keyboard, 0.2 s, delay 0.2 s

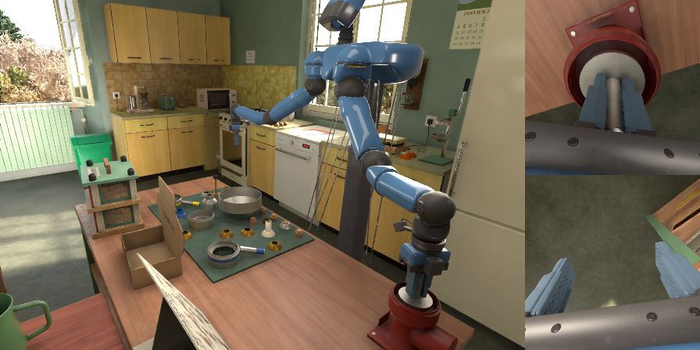R -176 494 2071, 0 100 0, 15 0 -99, 94. L 387 509 606, 0 100 0, 99 0 11, 18. Base. Camera 1453, 1 34 94, 100 -2 0

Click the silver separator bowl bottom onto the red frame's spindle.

L> d1 e12 x17
